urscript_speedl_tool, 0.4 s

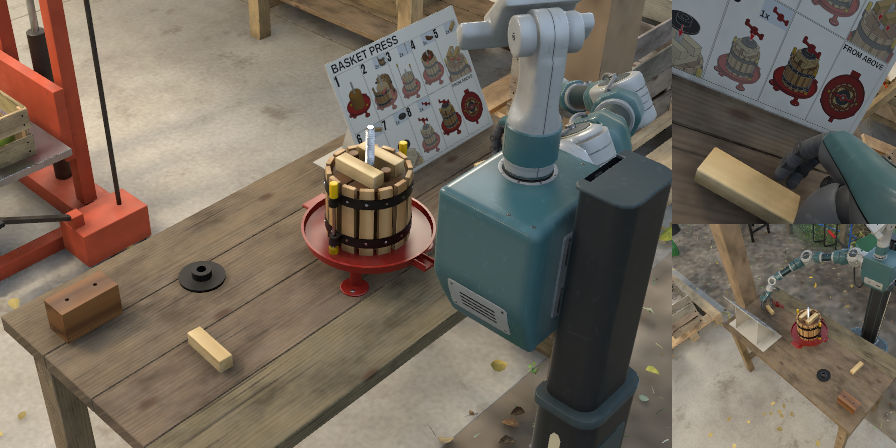R 381 1235 1918, -12 99 -9, -52 1 85, 44, tips 15 17 124, 24 76 125, 6 76 125, -10 40 66, -21 39 60. Base. Camera 1258, 0 59 80, 100 0 0

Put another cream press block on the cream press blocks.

speedl(in_tool([0.000, 0.000, 0.000, 0.00, 0.00, 0.00]), a=5)
rq_move(206)
set_thumb([-0.001, 0.034, 0.000])
set_index([0.000, -0.034, 0.000])
set_middle([0.000, -0.034, 0.000])
set_ring([0.000, 0.000, 0.000])
set_little([0.000, 0.000, 0.000])
set_base([0.000, 0.000, 0.000])
